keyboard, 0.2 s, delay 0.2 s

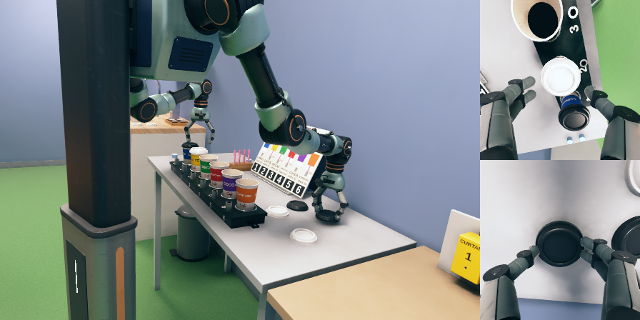R 339 423 1036, 0 100 0, -61 0 79, 63, tips 0 -41 146, 12 39 147, -12 39 146. L -164 276 1423, 0 100 0, -99 0 -12, 76, tips 0 48 145, 12 -46 147, -12 -46 146. Base. Camera 459, 2 24 97, 100 -7 0

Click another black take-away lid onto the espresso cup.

R> a1 r39 x15
